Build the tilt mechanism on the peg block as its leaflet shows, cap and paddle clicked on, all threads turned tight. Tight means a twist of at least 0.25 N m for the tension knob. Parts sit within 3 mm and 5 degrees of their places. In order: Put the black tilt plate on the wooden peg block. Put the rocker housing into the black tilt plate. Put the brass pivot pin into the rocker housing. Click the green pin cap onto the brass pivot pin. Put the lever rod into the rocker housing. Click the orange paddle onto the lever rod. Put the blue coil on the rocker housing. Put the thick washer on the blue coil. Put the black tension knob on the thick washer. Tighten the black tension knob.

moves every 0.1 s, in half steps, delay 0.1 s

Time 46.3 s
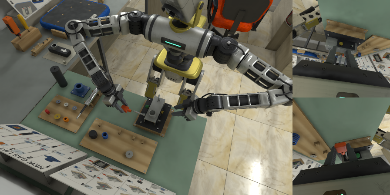C555 R473706376543588482539500592033e415639447 L534694366437573526461500408031e640642355

hold
R500500500
R502500500
R506500499498502500500
R509500497
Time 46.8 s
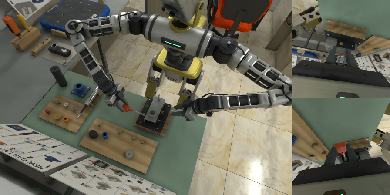C555 R473706377543588482539500592033e415640447 L534694366437573526461500408031e640642355

R509500497
R509500495
R513500494
R515500492
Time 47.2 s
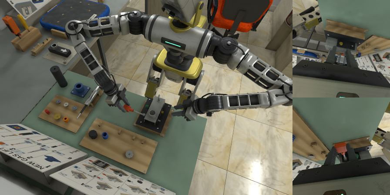C555 R475707377543588481539500592033e415640446 L534694366437573526461500408031e640642355

R517500493
R519500493
R520498491
R517500493
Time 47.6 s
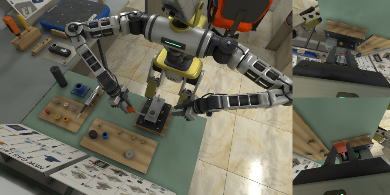C555 R479707375543588481539500592033e415640443 L534694366437574526461500408031e640642355

R517498493
R520498491
hold
R517500493
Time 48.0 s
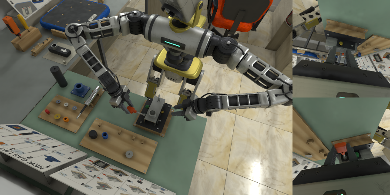C555 R480707375542589482539500592033e416640441 L534694366438574526461500408031e640642355

R513500494497500495500
R507502495
R503504496497500495500
R500504498497500495500
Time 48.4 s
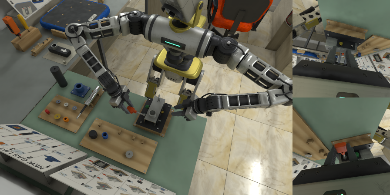C555 R480707375543588482539500592033e416640442 L534694366438574526461500408031e640642355

R498504500
hold
hold
R505500497
R511498494502498502500
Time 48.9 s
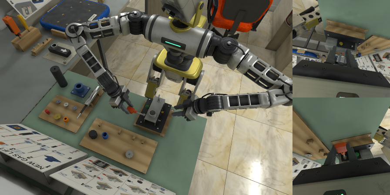C555 R480707375545587480539501592033e416641443 L534694366437573526461500408031e640642355

R517496493
R522496491500498502500e506494477
R522498491e505496481
Re505498485
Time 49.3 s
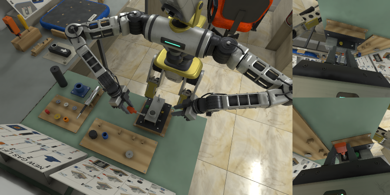C555 R480707374543589482538500593033e416640441 L534694366438574526461500408031e640642355

R517500495
R511500496497498495500
R506502499
R502502500
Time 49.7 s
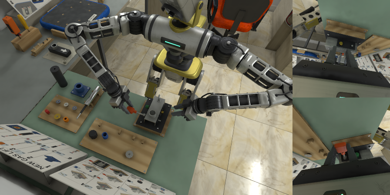C555 R480707374543589482538501593033e416640441 L534694366438574526461500408031e640642355

R500502500499500496500
hold
hold
hold
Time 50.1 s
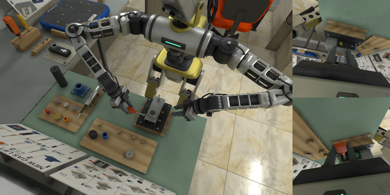C555 R480707374544588481538501593033e416640442 L534694366437573526461500408031e640642355

R502500500500498500513
hold
hold
hold
